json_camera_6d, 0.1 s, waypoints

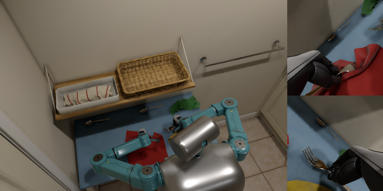R 230 216 1527, 4 61 79, -27 -75 60, 2, tips 15 37 125, 21 54 126, 4 55 125. L -2 302 1495, 3 61 79, 26 76 -60, 0, tips 15 -41 124, 21 -51 125, 4 -50 124. Base. Camera 1386, -3 -61 -79
{"right": {"position": [0.230, 0.216, 1.527], "rotation": [-0.963, 0.232, -0.138, -0.268, -0.755, 0.599], "gripper": 0.002, "thumb": [0.015, 0.037, 0.125], "index": [0.021, 0.054, 0.126], "middle": [0.004, 0.055, 0.125]}, "left": {"position": [-0.002, 0.302, 1.495], "rotation": [0.965, -0.226, 0.136, 0.261, 0.757, -0.599], "gripper": 0.000, "thumb": [0.015, -0.041, 0.124], "index": [0.021, -0.051, 0.125], "middle": [0.004, -0.050, 0.124]}, "base": [0.000, 0.000, 0.000]}

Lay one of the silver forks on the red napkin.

{"right": {"position": [0.230, 0.215, 1.528], "rotation": [-0.959, 0.244, -0.145, -0.281, -0.755, 0.592], "gripper": 0.000, "thumb": [0.017, 0.051, 0.120], "index": [0.020, 0.043, 0.122], "middle": [0.004, 0.052, 0.124]}, "left": {"position": [-0.001, 0.304, 1.497], "rotation": [0.963, -0.232, 0.141, 0.269, 0.754, -0.599], "gripper": 0.000, "thumb": [0.016, -0.046, 0.122], "index": [0.020, -0.047, 0.123], "middle": [0.004, -0.050, 0.124]}, "base": [0.000, 0.000, 0.000]}
